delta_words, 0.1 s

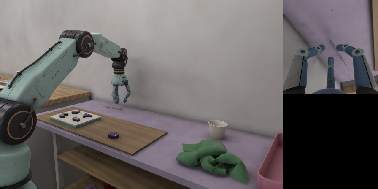R -118 300 1189, 2 100 2, -100 2 3, 36, tips 0 -26 147, 22 13 146, -23 13 146. Camera 357, 0 22 98, 100 -1 0

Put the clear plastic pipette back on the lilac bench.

R left 5 up 31 near 12 tipaway 3 tipright 1 close 1t500500500i501500500m500500500
